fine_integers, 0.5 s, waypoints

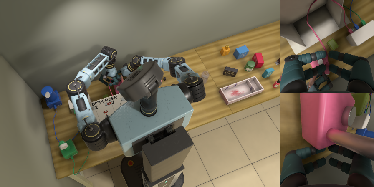R 551 -22 36, 12 71 -70, -2 70 71, 4, tips 19 -10 109, 19 10 109, -19 10 109, -19 -10 109. L 461 53 175, -30 25 -92, 64 77 0, 3, tips 19 10 109, 19 -10 109, -19 -11 109, -19 11 109. Base. Camera -298 184 1472, 42 -18 -89, -45 -89 -3
55102,-2243,3645,449,27874,11619,375,1857,-1023,10904,1857,972,10894,-1857,1024,10858,-1857,-1001,10868,46053,5298,17481,-9404,-25970,-1910,327,1858,990,10923,1857,-957,10901,-1857,-1051,10931,-1857,1058,10932,0,0,0

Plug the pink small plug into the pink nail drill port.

55076,-2265,3693,446,27873,11606,388,1857,-1043,10910,1857,996,10911,-1857,1046,10873,-1857,-1023,10884,39048,666,7951,-5649,-28247,-826,340,1858,994,10918,1857,-973,10909,-1857,1142,8550,-1857,-1137,8550,-11,-7,-3
